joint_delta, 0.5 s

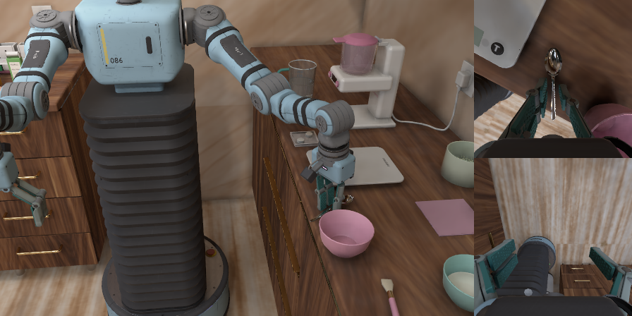R joints 70 0 45 0 -115 0, 552 -213 83, 0 0 -100, 0 -100 0, 120. L joints 60 28 43 7 -107 98, 481 466 21, -7 10 -99, 86 52 0, 21. Torso joints 346. Camera 1243 185 640, -84 7 -53, 9 100 -1

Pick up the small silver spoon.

L498500503501500501479
